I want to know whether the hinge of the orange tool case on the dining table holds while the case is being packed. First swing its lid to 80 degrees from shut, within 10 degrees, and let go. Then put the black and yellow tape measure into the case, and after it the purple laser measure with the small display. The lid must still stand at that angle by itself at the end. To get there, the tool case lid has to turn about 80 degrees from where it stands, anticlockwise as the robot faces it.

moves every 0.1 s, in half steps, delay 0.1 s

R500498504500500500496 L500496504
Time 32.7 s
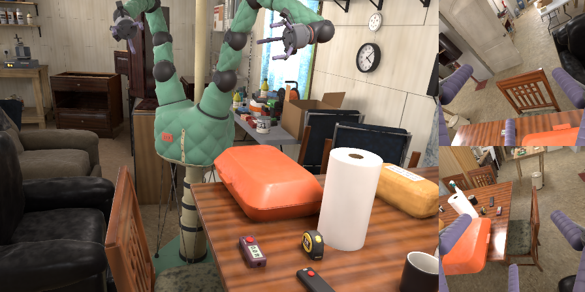C519 R418506571537532413415472455102e411466708 L541503529412518457457504590102e537460613

R508510498500498500500
R521530489498492502488
R539556474498486502500
R554578462496482504480
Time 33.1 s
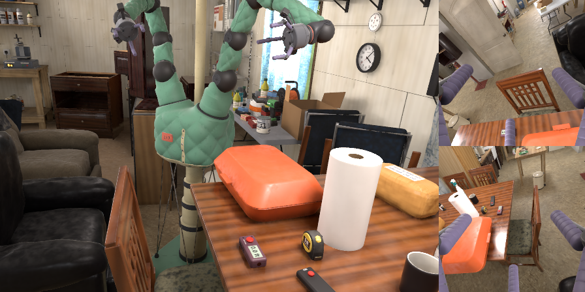C519 R421511569539532414417472452098e410466704 L541503529412518457457504590102e537460613

R566594455496478504500
R572604451496476504490
R574606451496474504500
R574608451496474504491
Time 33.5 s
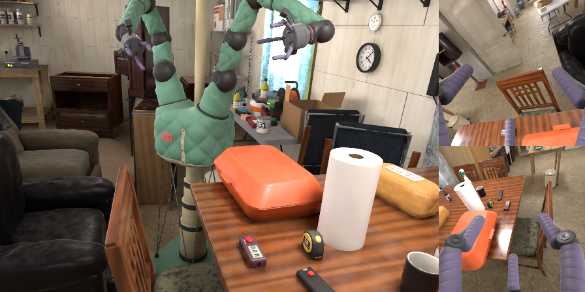C519 R432527561550531419425469442074e406468687 L541503529412518457457504590102e537460613

R574608451494474504500
R574608451494474504492
R574608451494476506500
R574606449496476506491
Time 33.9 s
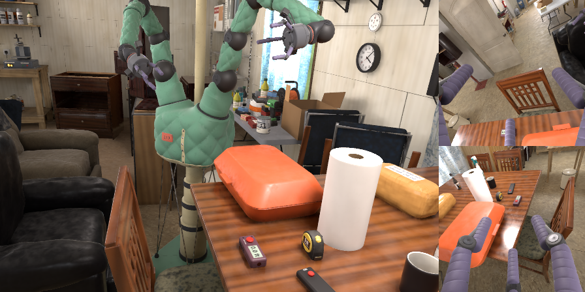C519 R445545552561531427435466432059e404474666 L541503529412518457457504590102e537460613

R574608451496476504500
R574608451496474504491
R574608451496474504500
R574608451494474506492
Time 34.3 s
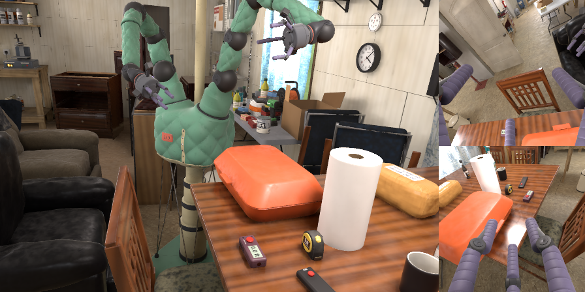C519 R457564543570531436447463424042e404483644 L541503529412518457457504590102e537460613

R574608451494474504500
R574608451494474504492
R574608449496476504500
R574608451496476506491
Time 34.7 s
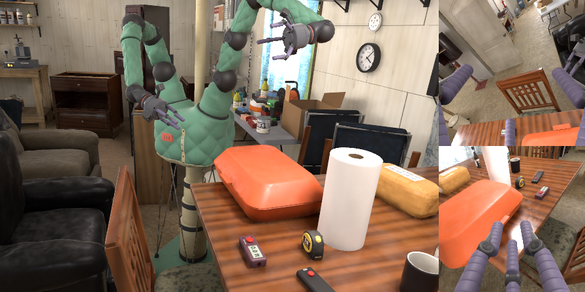C519 R470582534578531446459459418027e408497624 L541503529412518457457504590102e537460613

R574608451496476506500
R574608451496474506491
R574608449496474504500
R574608449496474504496
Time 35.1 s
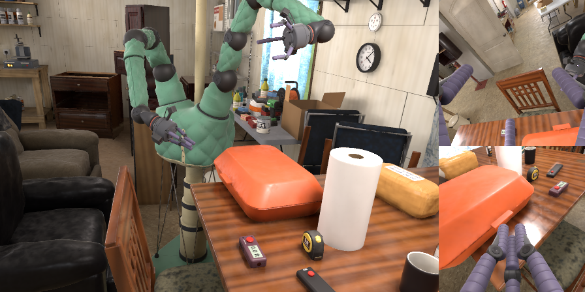C519 R481598527584532456471457414011e413510612 L541503529412518457457504590102e537460613

R570606451496476504500
R568602453496478504495
R560588461496480504500
R547570468496484504500
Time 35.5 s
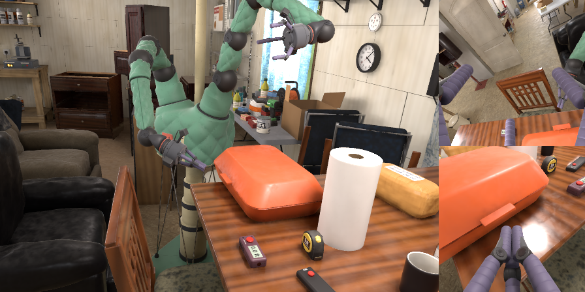C519 R494618518589533469486454412002e423534596 L541503528412518457457504590102e537460613

R531544479
R516522491498496502500
hold
hold
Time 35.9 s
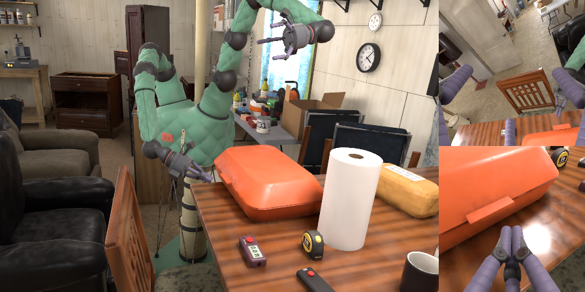C519 R498624515590534472490453412002e426541593 L541503529412518457457504590102e537460613

hold
hold
hold
R498496502
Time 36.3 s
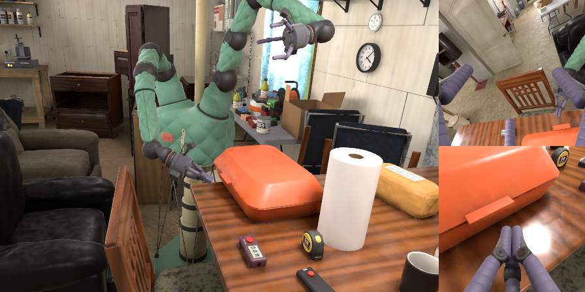C519 R498624515590534472490453412002e426541592 L541503529412518457457504590102e537460613

R498494504
R498492504
hold
hold
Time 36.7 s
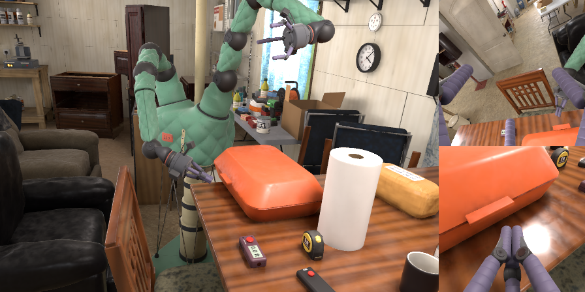C519 R498623515590534472490453412002e426541593 L541503529412518457457504590102e537460613

hold
R514514507
R530530509
R543540514
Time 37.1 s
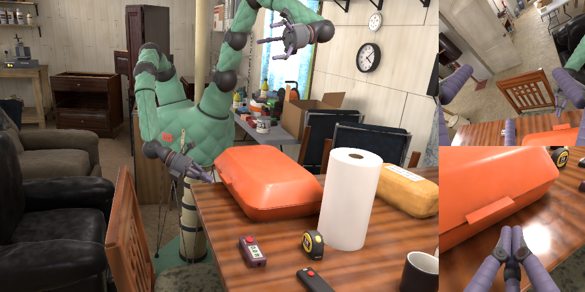C519 R500625516590534472491453412002e427542592 L541503529412518457457504590102e537460613

R549534516
R549520516
R547506518
R535486516500500502500
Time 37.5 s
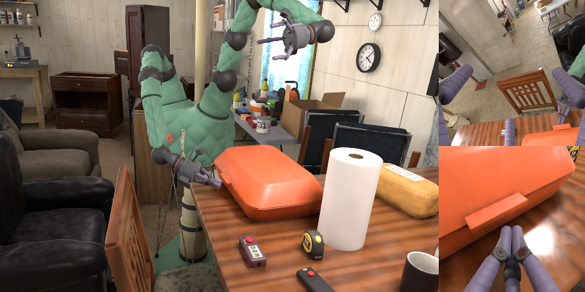C519 R508630518590534472490453412002e433546592 L541503529412518457457504590102e537460613

R524468511
R514454507500500504500
R508448506
R512434507500500504500
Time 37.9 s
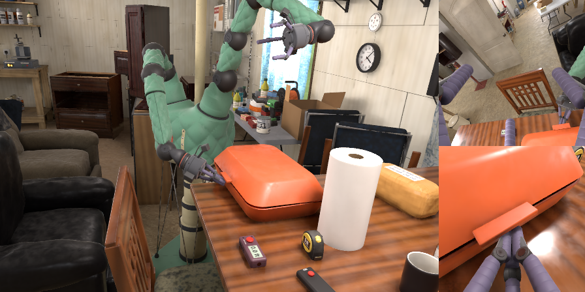C519 R511625519589536472491453412002e434540593 L541503528412518457457504590102e537460613

R516424509502502506500
R522404509504502508500
R530390511504502510500
R535382514503502512500
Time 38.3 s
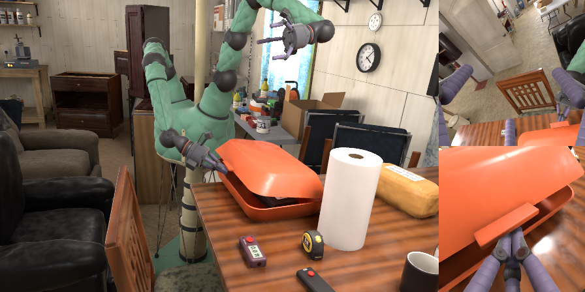C519 R513612520587540471492454412002e436527596 L541503529412518457457504590102e537460613

R539378516503504512500
R545378518503504512500
R551380520506504510500
R557384521506502510500
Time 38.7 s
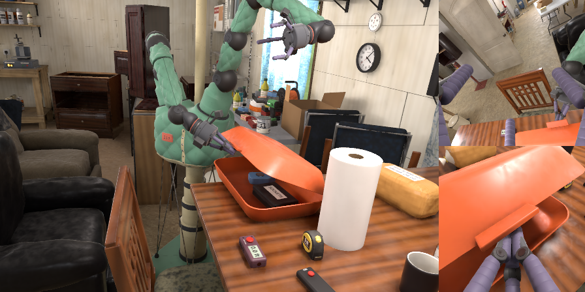C519 R520593522584546470493455411002e440510603 L541503529412518457457504590102e537460613

R563388523505502512500
R569392523503504512500
R575396525503504512500
R579402528504504510500
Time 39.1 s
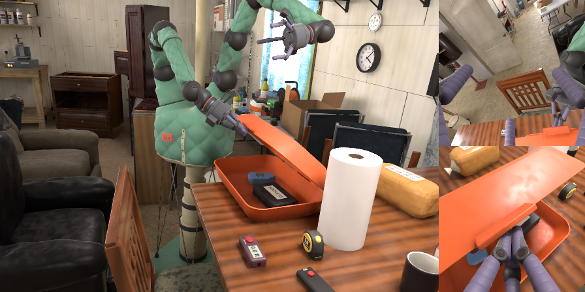C519 R531576525579553470495457410002e446497609 L541503529412518457457504590102e537460613

R585408530504504510500
R589416532504504510500
R595422534504502510500
R599430534504502510500
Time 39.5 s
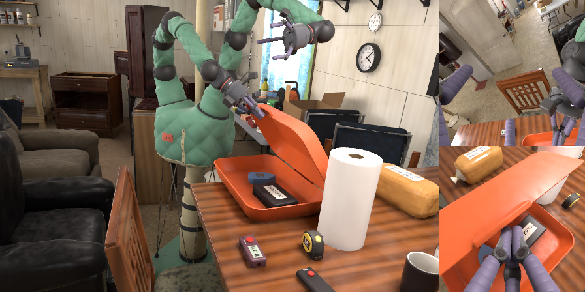C519 R546562530575559470495459409002e455489614 L541503529412518457457504590102e537460613

R602436537506504510500
R604446537506504510500
R600452536504504510500
R585464532504502508500
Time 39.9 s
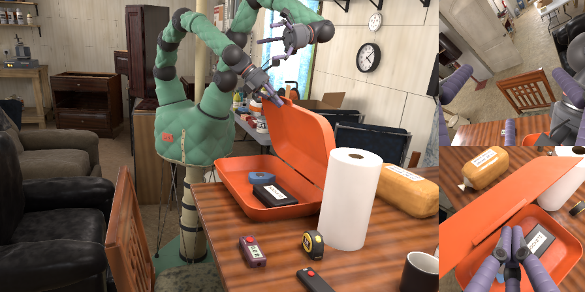C519 R563553535571565471497462408002e466486618 L541503529412518457457504590102e537460613

R567472525502502506500
R539484516
R520490509
R506494506
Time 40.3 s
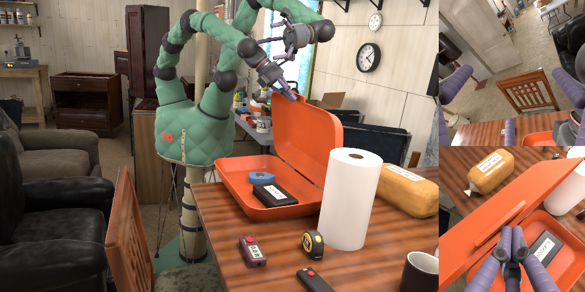C519 R571550538570566471496463407002e471487619 L541503529412519457457504590102e537460613

hold
hold
R478492501
R450488498
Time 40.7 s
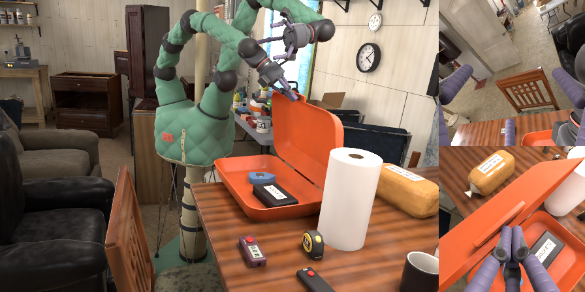C519 R571550538569566472497464407002e472487619 L541503529412519457457504590102e537460614

R414482490
R388482491500502500510
R374482498500504498506
R369482514500506498512 L500500500
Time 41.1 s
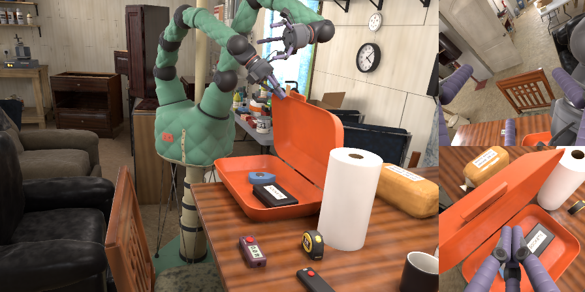C519 R555548536569566470496462408002e461481620 L541503529412518457457504590102e537460613

R368482532498508498500 L503512484502496498500
R370482544496510498519 L508530462506492496497
R372484550496510496500 L511550434510486492500
R372484550496510496513 L514570413512480491495
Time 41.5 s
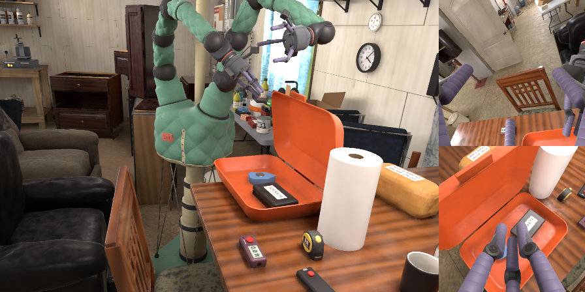C519 R534545541568564465490460409022e445472629 L542508523414521454454503589102e539461611

R372484552498510496500 L514580401515478489500
R372486552496510496508 L515588395515476487500
R372484552496510496500 L515590395515474487500
R371486554496510496509 L515592397515474487500
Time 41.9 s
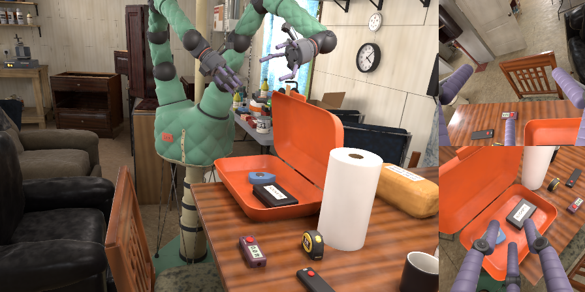C519 R513543549568561459484459410037e431467642 L545522506421530447444498583102e545466602

R371484554498512498500 L513594398515474485500
R371486554498512498508 L512596400515472485500
R372484552496510496500 L512600402515472485495
R372486552496510496508 L512602404515470483493
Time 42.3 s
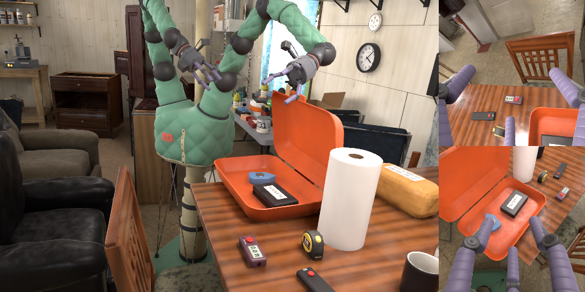C519 R492540557567558454477457413053e418465656 L547538489432541440433496574092e549472593

R372484552496510496500 L512604406515470483500
R372484552496512496509 L512606408513470481500
R373484554498510496500 L516608413513468481500
R374484552498510496509 L516610415513468479495
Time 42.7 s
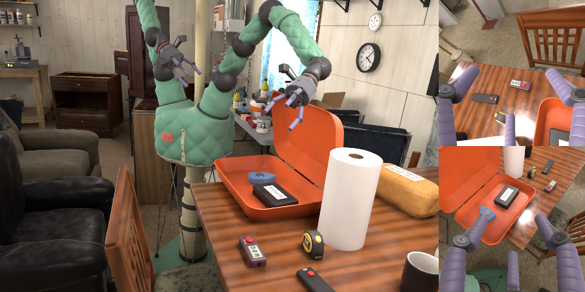C519 R470538564566555448470456415069e409465672 L549556473446552434422497562090e551479582

R372484552498510496500 L518612419513466479500
R372484552496512496508 L519616423511464476500
R372484552496512496500 L523618429511462476500
R372484552496512498508 L527618433509462474495
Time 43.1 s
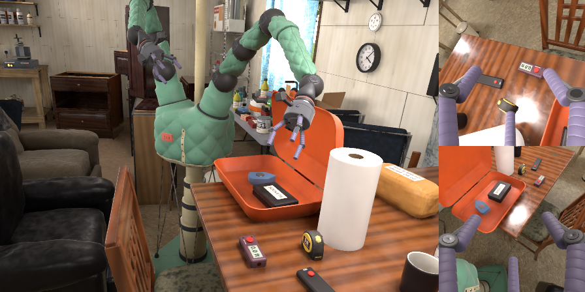C519 R452536571564552444464455418084e406466683 L552573461463562430413502548085e551486574

R372484552496510498500 L533618441509460472500
R372484552496510496508 L536616448507460470500
R376486551498510496500 L540612458507460470500
R384486547498510496504 L543608468505460470496
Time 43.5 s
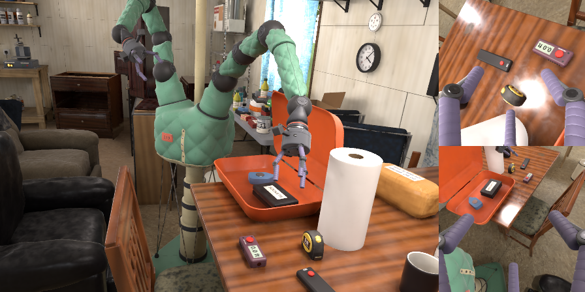C519 R429534580562549438457454422099e408466695 L558596450491570429405515527080e549499561

R402486540498508498500 L549598480505460470500
R425488531498506498500 L548588490503462470500
R453492520 L544570498503468476500
L534550502501476480500
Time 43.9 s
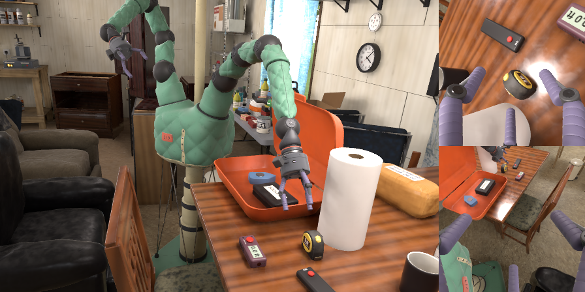C519 R416532585560547435454454424102e410465697 L565610447514571431405528510076e547509556

L522526501501484488500
L510510502
L504500502
hold
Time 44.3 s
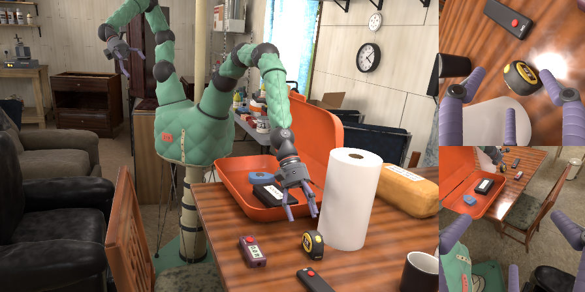C519 R414532585560547435454454424102e410465697 L569616447525571434406534502076e544516554

hold
hold
hold
L500494504
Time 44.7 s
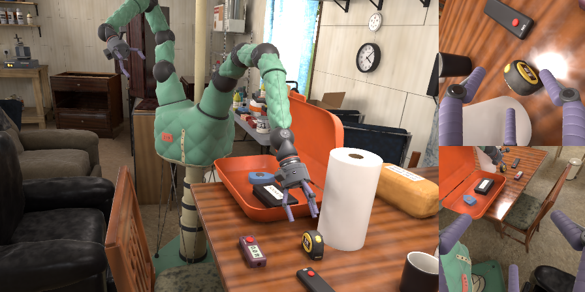C519 R414532585560547435454454424102e410465697 L569616447525571434406534502076e544516554

R500498506 L500492506
hold
hold
hold
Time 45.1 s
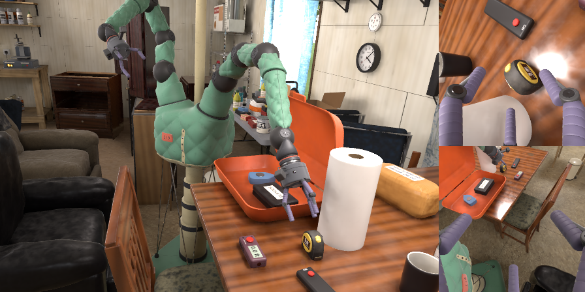C519 R414532586560547435454454424102e410465697 L569615447525571434406534502076e544516554

hold
L508512496
L519528489500502498500
L525542481
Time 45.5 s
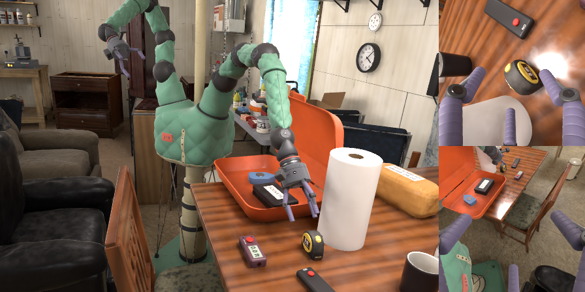C519 R414532586560547435454454424102e410465697 L570617446525571434406535502076e545518553

R500498502 L525546475
L521544473
L517540473
L513536473
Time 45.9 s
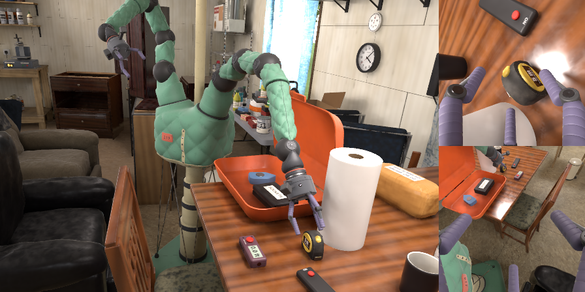C519 R414532585560547435454454424102e410465697 L574625442525571434406535503076e546526549

L509530476
L507520484
hold
hold
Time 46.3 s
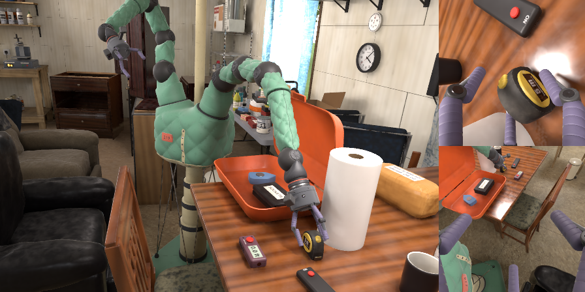C519 R414532585560547435454454424102e410465697 L575630438525571434406535503076e547532546

L498496502500500500460
L498494502500500500460
L498496504500500500460
hold
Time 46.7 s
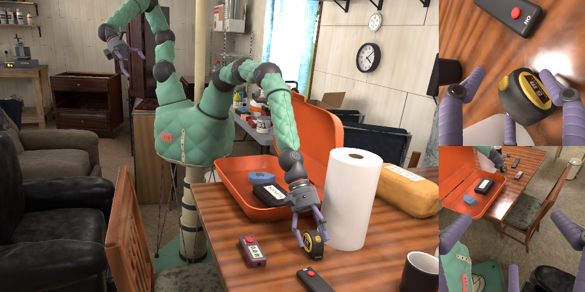C519 R414532586560547435454454424102e410465697 L575630438525571434406535503070e547532546

L500496504500500500460
L500494504500500500460
L500496504500500500490
L498496504498500500490
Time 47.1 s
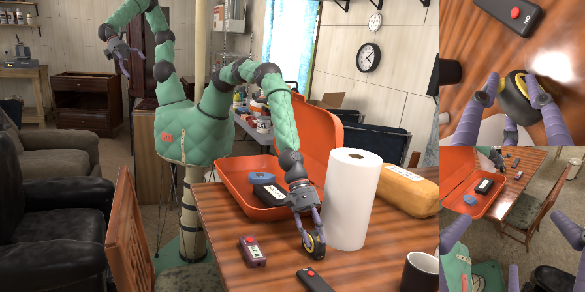C519 R414532585560547435454454424102e410465697 L575630438525571434406535503038e547532546

L498496504498500498490
hold
hold
L500496504500500500500
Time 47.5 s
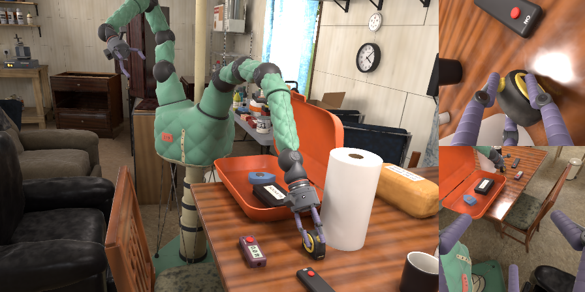C519 R414532586560547435454454424102e410465697 L575630438525570434407536502038e547532546

hold
hold
hold
hold
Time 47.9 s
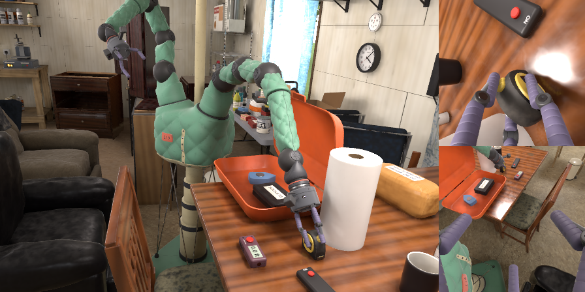C519 R414532585560547435454454424102e410465697 L575630438525571434406535502038e547532546

hold
hold
L498470508
L495442516
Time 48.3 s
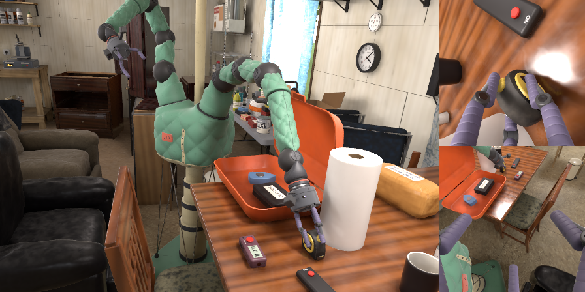C519 R414532585560547435454454424102e410465697 L575630438525571434406535503038e547532546

L491402524
L484380539
L469380559
L454392578
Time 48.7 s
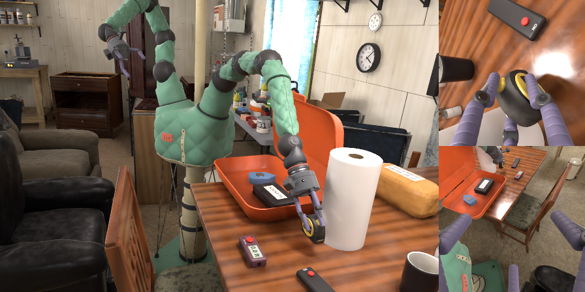C519 R414532585560547435454454424102e410465697 L573614443525570433407536502038e546516551

L436426597502502500500e481398565
L423452609500504500500
L417476616
L413484618500504500500
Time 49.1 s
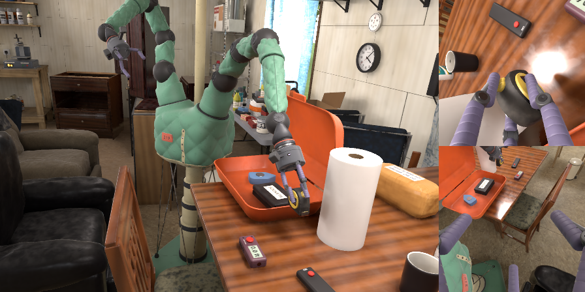C519 R414532585560547435454454424102e410465697 L564605456525570433407536504038e544503560

L413488620500504500500
L413492618502504500500
L417500612502504502500
L425512603502504502500
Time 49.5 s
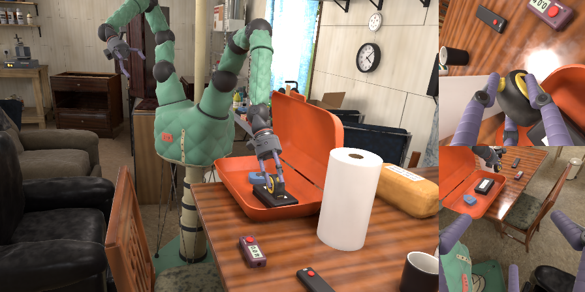C519 R414532586560547435454454424102e410465697 L547603477523570433407536506038e538494575

L447538576
L466560549500502500500
L483570523
L493564512
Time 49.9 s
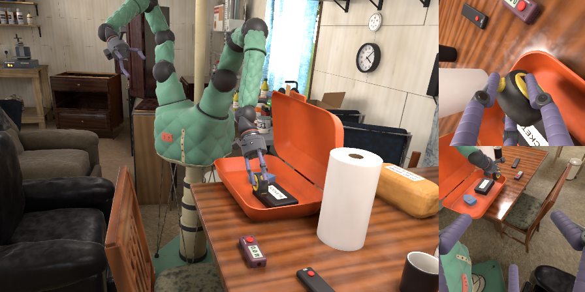C519 R414532586560547435454454424102e410465697 L540612487522571433407535507038e536497577

L498540506
L500518506
hold
hold
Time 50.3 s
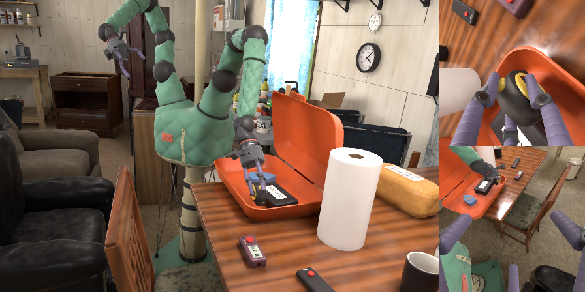C519 R414532585560547435454454424102e410465697 L540617487522571433407535507038e536501575

hold
hold
L500510502
L502524504
